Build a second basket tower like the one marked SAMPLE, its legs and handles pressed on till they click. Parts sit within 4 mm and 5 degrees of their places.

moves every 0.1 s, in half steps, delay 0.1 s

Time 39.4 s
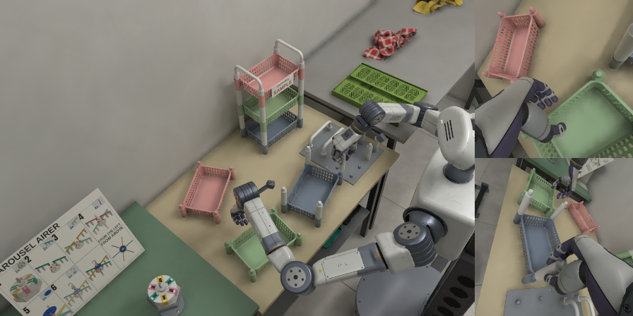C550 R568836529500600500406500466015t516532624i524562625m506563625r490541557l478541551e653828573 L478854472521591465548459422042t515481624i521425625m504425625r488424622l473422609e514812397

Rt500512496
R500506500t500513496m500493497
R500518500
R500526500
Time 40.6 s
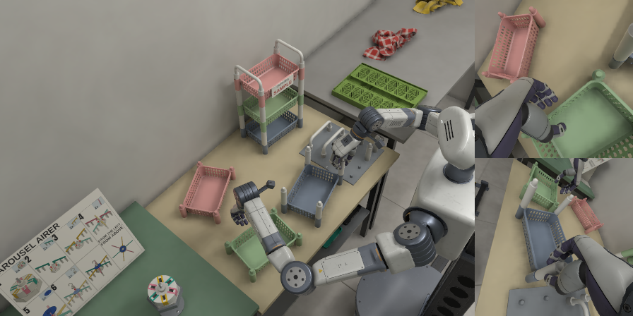C550 R568845529500600500406500466015t515532624i524561625m506563625r490543556l478541551e657831571 L478854472521591465548459422042t515481624i521425625m504425625r488424622l473422609e514812397

hold
R502510499t501521493i498490497m499489496l500500501
R502520499t503529488i498486495m499485494
R503526501t503530487i498485494
R501528502t503530487
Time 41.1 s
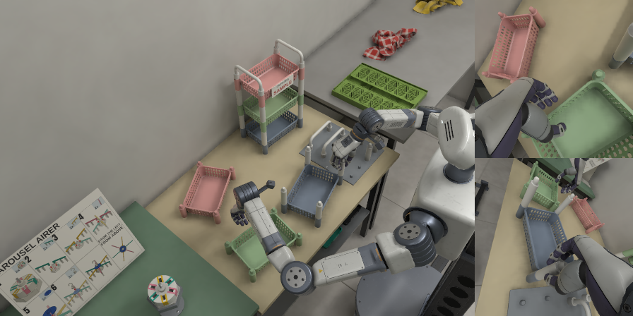C550 R568846529500600500406500466013t516533624i524560625m506562625r490543556l478541551e658832571 L478854472521591465548459422042t515481624i521425625m504425625r488424622l473422609e514812397

R501534502i497486495m500485493l500500499
R500536500t503530487m500485494
R501536502
hold
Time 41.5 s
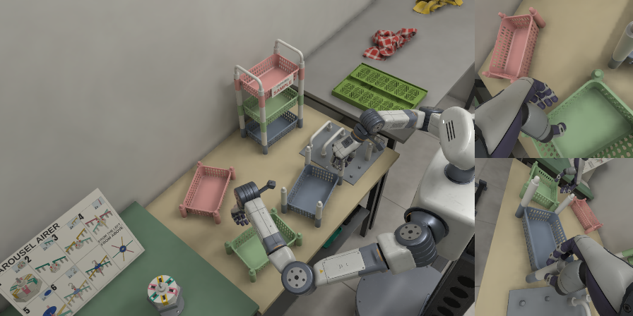C550 R568847529498600501406498466013t515532624i524559624m506562624r490543556l478541551e659832570 L478854471521591465548459422042t515481624i521425625m504425625r488424622l473422609e514811397

hold
R501518502t501516495i499493498m500493498 L497514504t500496500i500505500m500505500r500505500l500505500
R501502502t500501500i500499500m500499500 L497526504
R500498500t500498500i500502500m500502500 L496538502t500496500i500505500m500505500r500505500l500505500
R500492500t500496500i500504500m500504500 L498542501t500496500i500505500m500505500r500505500l500505500
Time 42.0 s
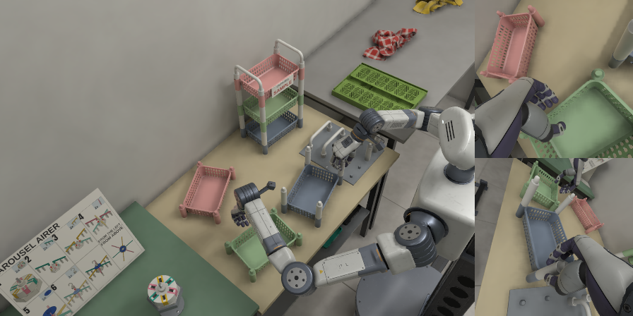C550 R568847529499600501406500466015t515532624i524560625m506563624r490543556l478541551e659832571 L478856471521591465548459422036t515479624i521428625m504429625r488428622l473426609e515813397

R500470500t500489500i500511500m500511500r500499502l500499501 L500544500i500505500m500505500r500505500l500505500
R501444502t500486500i500517500m500516500r500496504l500499503 L500542500t500496500i500505500m500505500r500505500l500505500
R504422509t500490500i499512500m500509500r500499505l501498506 L500534500t500496500i500505500m500505500r500505500l500505500
R512416523500502500500r500499503l501500504 L500524500t500496500i500505500m500505500r500505500l500505500
